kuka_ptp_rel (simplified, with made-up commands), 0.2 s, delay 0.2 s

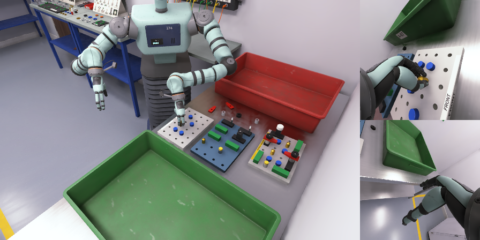R joints 37 54 -7 121 85 -116 77, 509 -292 192, 0 1 -100, 100 0 0, 81, tips 13 -10 103, 18 89 104, 3 90 105. L joints 67 32 -68 99 61 -108 124, 527 48 40, 0 1 -100, -98 -19 0, 8, tips 12 -28 104, 20 -47 105, 5 -50 105. Torso joints 203. Base. Camera 1327 1 783, -74 4 -67, 8 100 -3

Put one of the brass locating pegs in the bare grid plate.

L: PTP_REL {A1 -0.13, A2 -0.08, A3 -0.11, A4 -0.22, A5 -0.32, A6 0.32, A7 -0.13}
L: GRIP(0.0)
